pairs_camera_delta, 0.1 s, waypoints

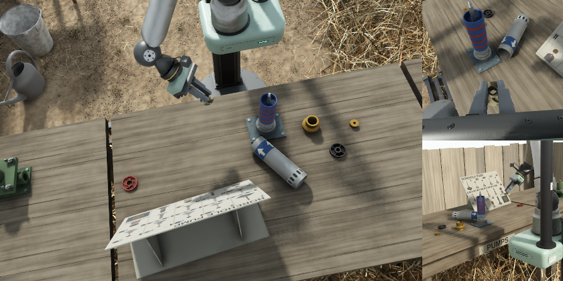R -16 -141 1115, 73 47 50, -28 87 -41, 14. Base. Camera 1124, -8 -45 -89

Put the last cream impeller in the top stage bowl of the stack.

position x=+89 y=-10 z=-39 rotation rx=+0.0 ry=+0.2 rz=+0.0 grip=-14 | base forward=+0 left=+0 turn_left=+0.0
